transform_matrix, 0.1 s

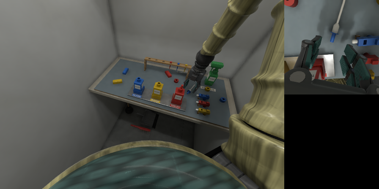R 570 -462 98, 0 0 -100, -81 -59 0, 56. Camera 125 -17 643, 63 -15 -76, -22 -97 0
matrix: 0.590 -0.807 -0.003 0.570 -0.807 -0.590 0.001 -0.462 -0.003 0.002 -1.000 0.098; gripper: 0.056

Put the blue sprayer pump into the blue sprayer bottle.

matrix: 0.590 -0.807 -0.004 0.570 -0.807 -0.590 0.002 -0.462 -0.004 0.002 -1.000 0.091
